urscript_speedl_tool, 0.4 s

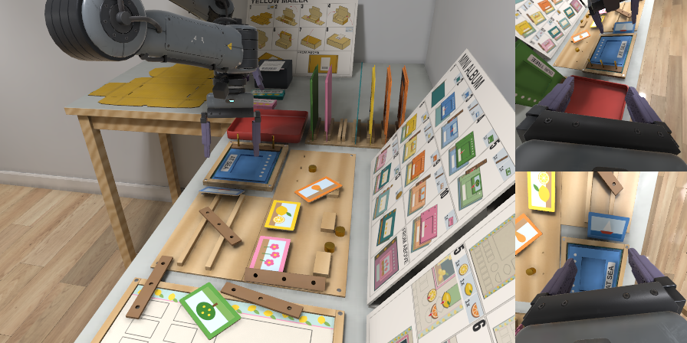R -77 394 746, -4 96 -29, -100 -6 -5, 94. L -60 357 1003, 23 55 -80, -91 40 2, 94. Base. Camera 463, -3 52 86, 100 5 0

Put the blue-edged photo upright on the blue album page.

speedl(in_tool([0.063, 0.033, 0.067, -0.13, 0.12, 0.72]), a=5) # right
rq_move(0) # right
speedl(in_tool([0.000, 0.000, 0.000, 0.00, 0.00, 0.00]), a=5) # left
rq_move(0) # left
set_base([0.000, 0.000, 0.000])
